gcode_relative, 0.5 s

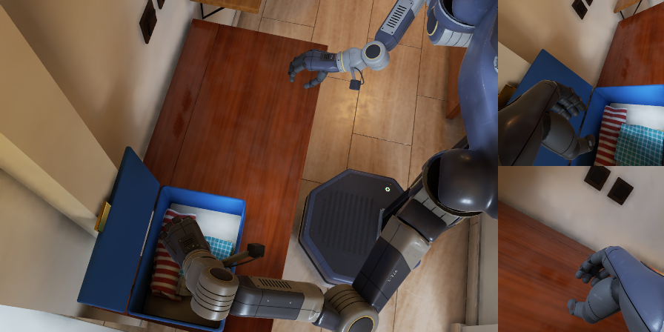R 396 -202 92, 41 15 -90, 91 -7 40, 35, tips 15 22 124, 21 71 125, 4 72 125, -13 72 122, -28 74 109. L 548 384 291, 12 -8 -99, -67 73 -14, 40, tips 15 -19 124, 21 -74 125, 4 -74 125, -12 -75 122, -28 -77 110. Base. Camera 401 558 1233, 7 -37 -93, -97 -23 2

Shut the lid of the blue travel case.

T1 G91 G1 X0.0 Y0.3 Z0.1 A0.0 B0.0 C0.0 S34.6
T2 G91 G1 X14.0 Y20.9 Z30.8 A-4.6 B-3.4 C14.9 S40.6
